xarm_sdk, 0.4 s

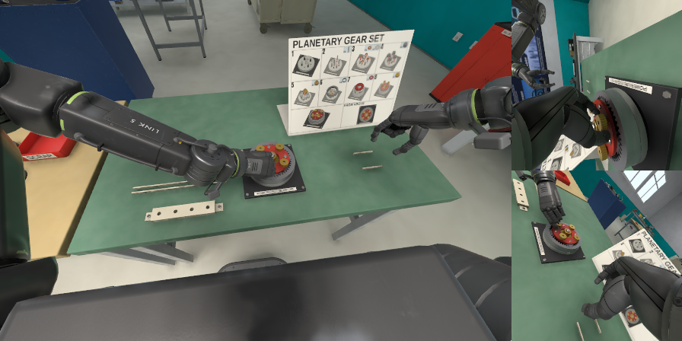R 352 -341 182, 1 0 -100, 82 58 1, 25, tips 12 13 105, 12 66 106, 5 36 62, -9 33 55, -18 33 50. L 395 -63 80, 66 -24 -71, 34 94 1, 19, tips 13 -17 104, 13 -61 106, 6 -36 62, -8 -33 54, -18 -33 49. Base. Head -7 57. Camera 122 -10 480, 54 -6 -84, -12 -99 0
right.set_servo_cartesian([351.6, -340.9, 181.6, 179.6, 0.2, 125.2])
right.set_gripper_position(264)
right.move_thumb(12.5, 13.4, 104.6)
right.move_index(12.4, 65.8, 105.7)
right.move_middle(5.1, 36.2, 62.1)
right.move_ring(-8.7, 33.5, 55.3)
right.move_little(-18.1, 32.9, 50.2)
left.set_servo_cartesian([395.1, -63.2, 80.3, 179.6, 44.6, 159.6])
left.set_gripper_position(196)
left.move_thumb(13.0, -17.4, 104.3)
left.move_index(12.7, -61.1, 105.8)
left.move_middle(5.6, -36.1, 61.8)
left.move_ring(-7.8, -32.9, 53.6)
left.move_little(-17.7, -32.7, 49.2)
base.move(0.0, 0.0, 0.0)
head.move(-6.7, 56.9)

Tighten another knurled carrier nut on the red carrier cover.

right.set_servo_cartesian([351.8, -340.8, 181.6, 179.7, 0.2, 125.2])
right.set_gripper_position(265)
right.move_thumb(12.6, 13.4, 104.6)
right.move_index(12.4, 65.9, 105.7)
right.move_middle(4.8, 36.8, 61.7)
right.move_little(-17.9, 32.9, 50.3)
left.set_servo_cartesian([394.9, -65.2, 92.7, 180.2, 44.6, 159.6])
left.set_gripper_position(195)
left.move_thumb(12.9, -17.2, 104.7)
left.move_index(12.8, -61.5, 105.5)
left.move_middle(5.6, -36.3, 61.8)
left.move_ring(-8.0, -33.6, 54.7)
left.move_little(-17.4, -32.4, 49.8)
